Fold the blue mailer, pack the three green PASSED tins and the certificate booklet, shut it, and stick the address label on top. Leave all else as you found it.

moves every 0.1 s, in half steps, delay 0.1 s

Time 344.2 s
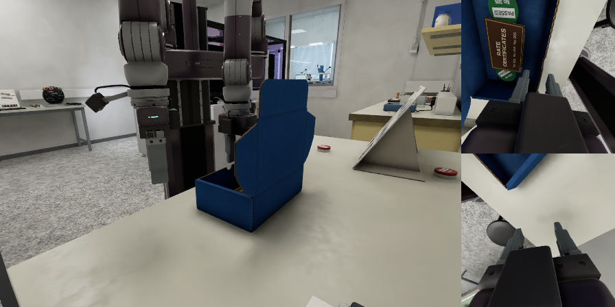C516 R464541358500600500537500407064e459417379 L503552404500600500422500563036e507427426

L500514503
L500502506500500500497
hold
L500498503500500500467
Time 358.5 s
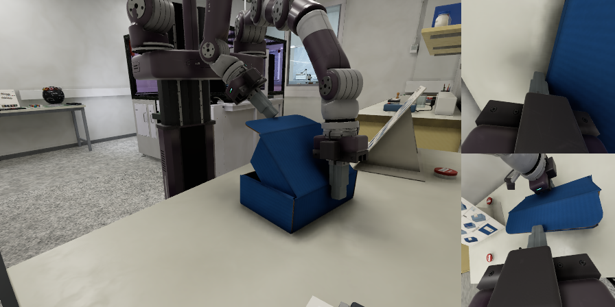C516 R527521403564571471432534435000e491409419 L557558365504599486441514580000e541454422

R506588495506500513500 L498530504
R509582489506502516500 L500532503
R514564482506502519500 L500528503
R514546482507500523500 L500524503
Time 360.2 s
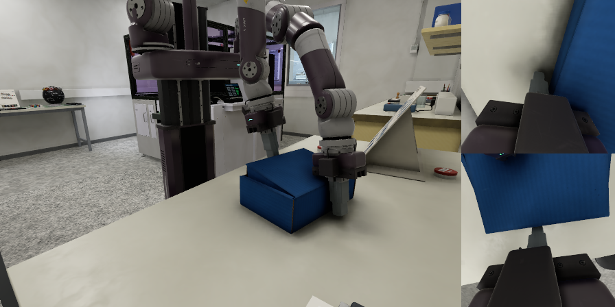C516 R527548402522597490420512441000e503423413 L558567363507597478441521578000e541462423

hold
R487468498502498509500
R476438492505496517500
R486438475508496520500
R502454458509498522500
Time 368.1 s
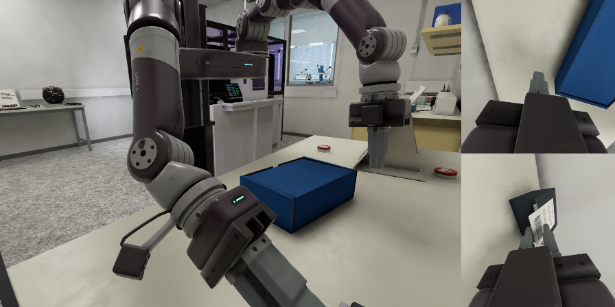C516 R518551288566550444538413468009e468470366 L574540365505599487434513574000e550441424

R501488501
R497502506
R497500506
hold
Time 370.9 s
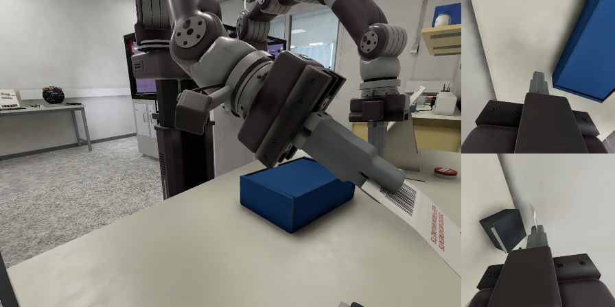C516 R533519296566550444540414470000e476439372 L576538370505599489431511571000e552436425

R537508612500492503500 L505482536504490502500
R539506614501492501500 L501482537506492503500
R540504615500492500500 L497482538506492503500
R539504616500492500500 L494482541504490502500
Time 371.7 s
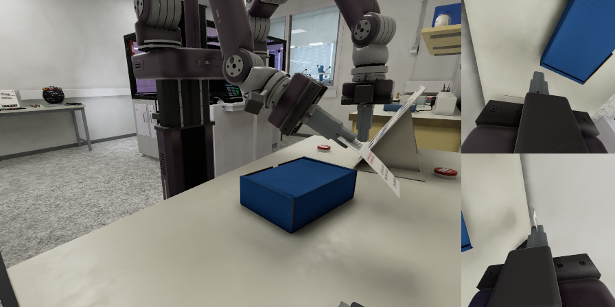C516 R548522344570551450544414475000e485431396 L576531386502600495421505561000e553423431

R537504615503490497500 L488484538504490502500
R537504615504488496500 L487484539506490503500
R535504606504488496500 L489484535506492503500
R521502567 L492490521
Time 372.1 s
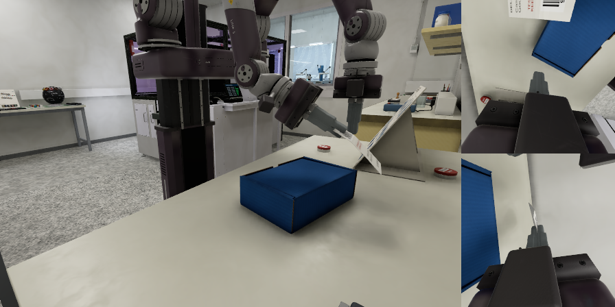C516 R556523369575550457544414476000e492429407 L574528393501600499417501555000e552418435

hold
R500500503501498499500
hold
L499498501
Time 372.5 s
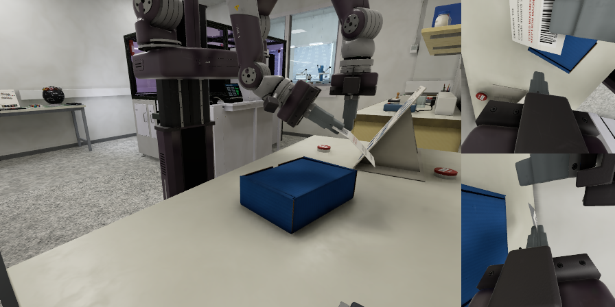C516 R559524377577550460544413476000e494429411 L573527396500600500416500554000e552416436

B500501499
B499505492
B498514477
B497524461
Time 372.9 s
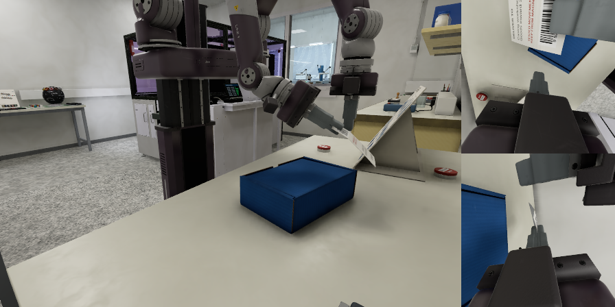C516 R558524377576550459544413476000e494429411 L572527395500600500416500555000e552416436

B496533448
B495539439
B495543433
B495543431
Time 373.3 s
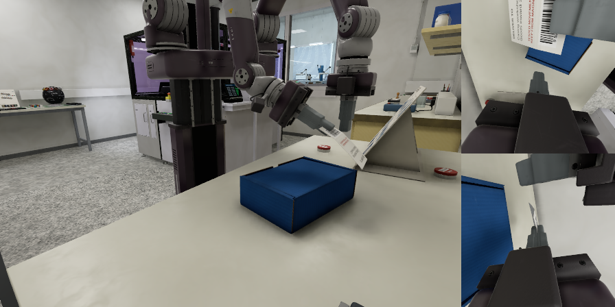C516 R552524376570550449540413470000e493429419 L569527392500600500425500567000e555416435

B495541434
B496537441
B496530452
B497521466
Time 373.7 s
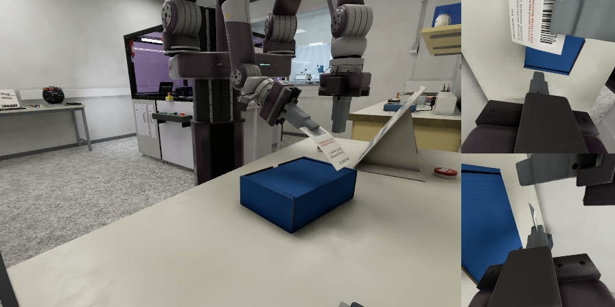C516 R543524376558550436533413462000e494430430 L563527389500600500440500580000e557416433

B499511483
hold
hold
hold
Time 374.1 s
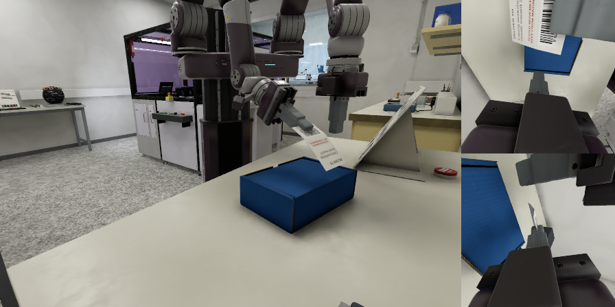C516 R541524376554550432531413460000e495429433 L561527388500600500445500584000e558416432

hold
hold
hold
hold
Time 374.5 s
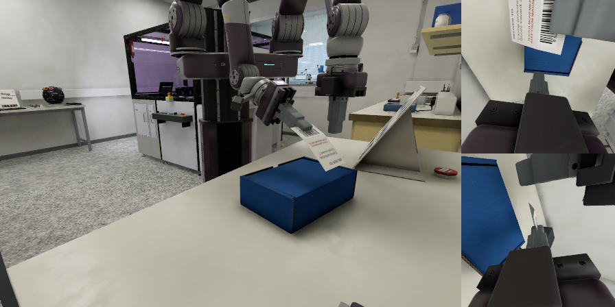C516 R541524376554550432531413460000e495429433 L561527388500600500445500584000e558416432

hold
R499506501 L501504501500470500500
R498512504 L504510502500440500500
R500514506e509512489 L507512502499428499500
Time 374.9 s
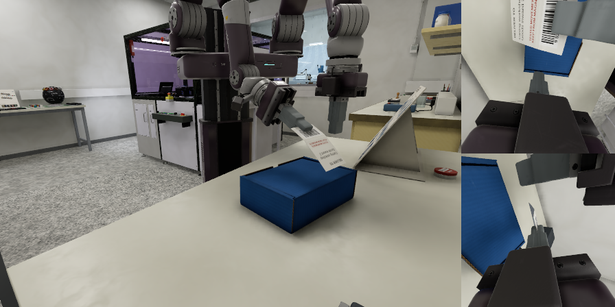C516 R540525376554550432531413460000e495430433 L561527388500600500438500578000e558416432

R500514506e510512488 L507510502499428499500
R498514504e510512491 L506510503500428500500
R497514506499502501500 L504512502500428500500
R495512507 L504512502500428500500
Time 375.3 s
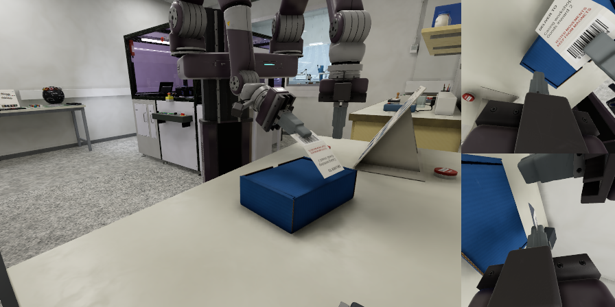C516 R540528377554550432531413460000e497433431 L563530388500600500406500535000e559418431

R494512508 L504510502500428500500
R494510511 L504510502499428499500
R492508512 L507512502499428499500
R491508514e504506496 L507512502500428500500
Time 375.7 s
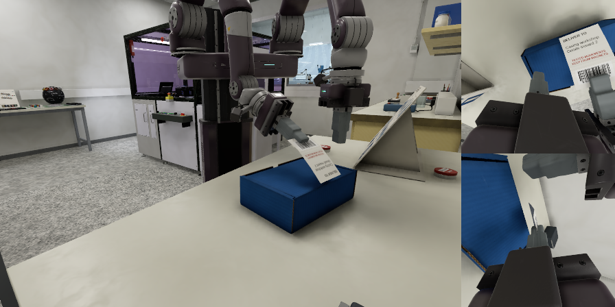C516 R539531378553550431531413460000e498435431 L564533387500600500402500480000e560421430

R489508515e506506492 L504510502500434500500
R486514518e504514496 L499504499500460500500
R485522522e503520497 L490500495500486500500
R483526523e501524501 L482500489e496502498
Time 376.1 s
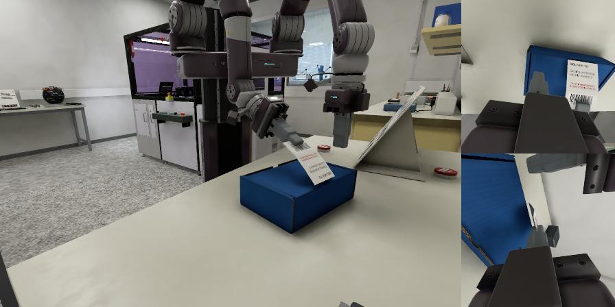C516 R537534381553550431531413461000e498437430 L565536387500600500420500440000e561423430

R485528522 L474502483
R486530518 L462508473
R488532516 L451512464
R490530512e510530488 L441516456e481524491
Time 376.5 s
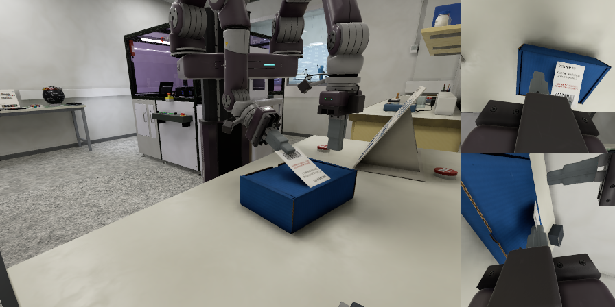C516 R534541386553550431531413460000e499444430 L558537382500600501421500439000e555428427

R492526510 L438520456
R495522507 L446530462
R495518507 L459536470
R497510506 L473536482497500500500
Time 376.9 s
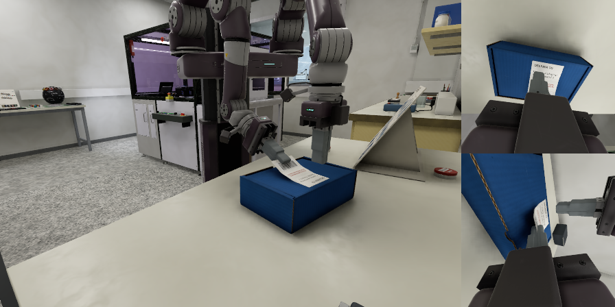C516 R532547387553550431531413461000e500449429 L546543373500600501421501439000e548440423

L488532492
L496524498
L500516500
L501514501
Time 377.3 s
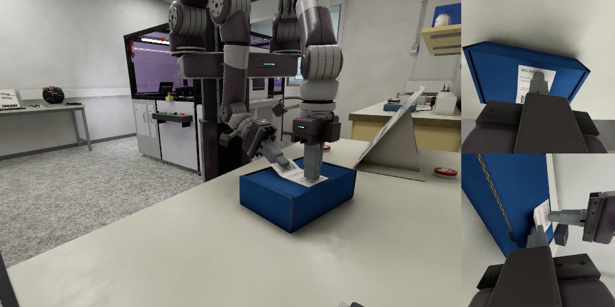C516 R532548387553550431531413461000e500450429 L543549371500600501421501439000e547445423

L500512503
hold
hold
hold
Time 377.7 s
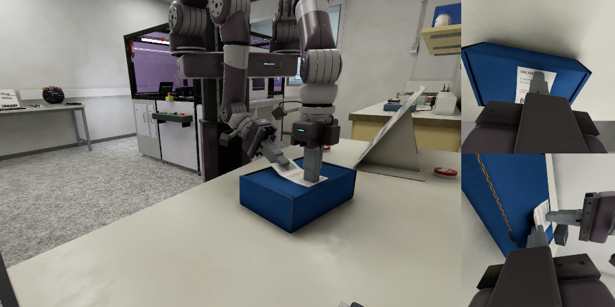C516 R532548387553550431530413461000e500450429 L543550371500600500421500439000e547447423

R498496507500500500512
R495494510500500500514
R488496519
R485496522
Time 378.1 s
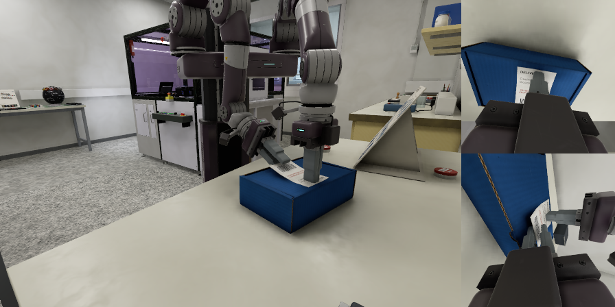C516 R532547388553550431530413461015e500450429 L543550371501600500421500439000e547447423

R479496527
R473500536500500500493
R468514542e501518501
R468530542500500500486e507540496 Le500508500
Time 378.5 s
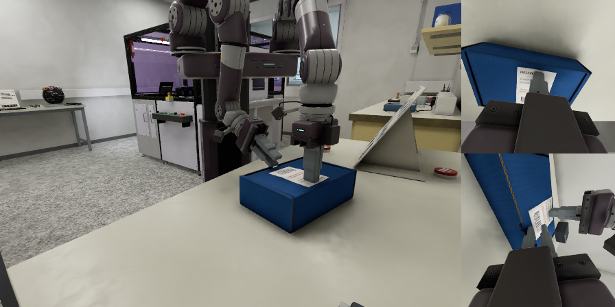C516 R527547394553550431530413460015e499449431 L543550371501600500421500439000e547447423

R484550520
R503560497
R509542489
R508514490
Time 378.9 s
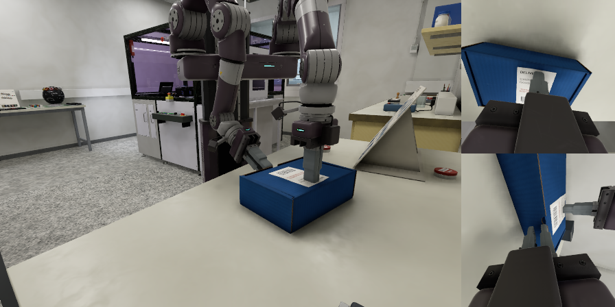C516 R523557399553549431530413461000e500460430 L543550371501600499421500439000e547447423

hold
hold
hold
L492510512
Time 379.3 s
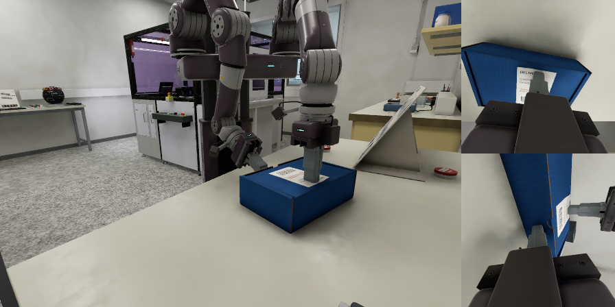C516 R524559398553550431531413460000e500462430 L543550371501600499421500439000e547447422

L486508521
L483506529
L482506530
L482506530
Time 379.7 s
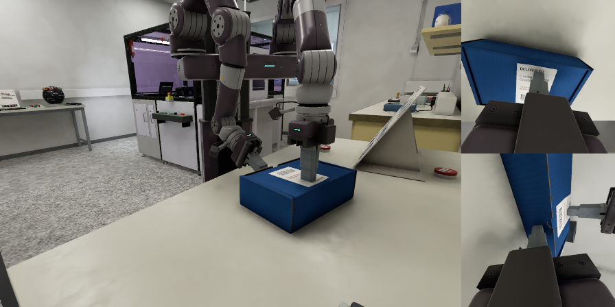C516 R524559398553550432531414460000e500462430 L541550373501600499421500439000e546444423

L482504527
L485504528
L483504526
L483504526
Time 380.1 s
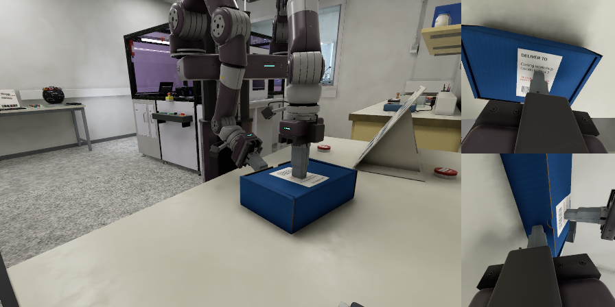C516 R524559398553550431531414460000e500462430 L538550377501600499421500439000e544441424

L483504526
L485502525
L485502528
L483504523
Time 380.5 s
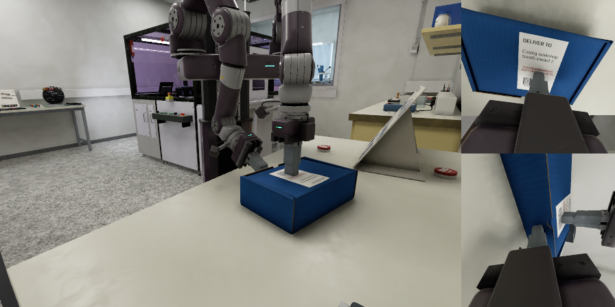C516 R524559398553550431531413460000e500462430 L534551383501600499421500439000e541438426

L483504523
L483504523
L485502525
L491504517
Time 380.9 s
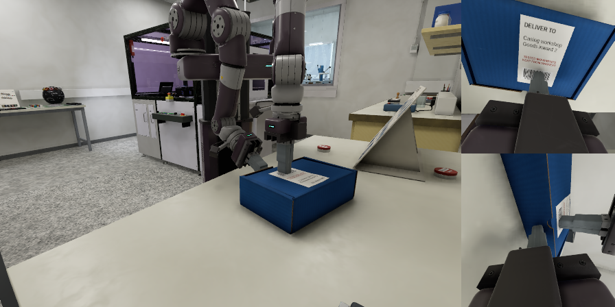C516 R524559398553550431530413460000e500462430 L531551386501600499421500439000e539437427

hold
hold
R492490510500500500520 L503458506501500501524
R482480519500500500540 L509416510503500503540
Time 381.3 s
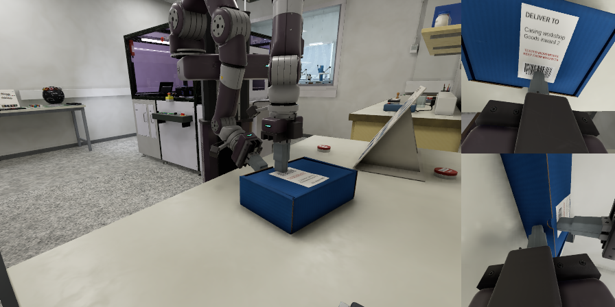C516 R524558398553550431530413460000e500461430 L530550389501600500421500439000e538433428

R472466514497502503500 L535408517500500503533
R466456498495504507513 L562426533501500501516
R464450484492506510500 L580444540
R463448474491508511514 L589458546501500499512
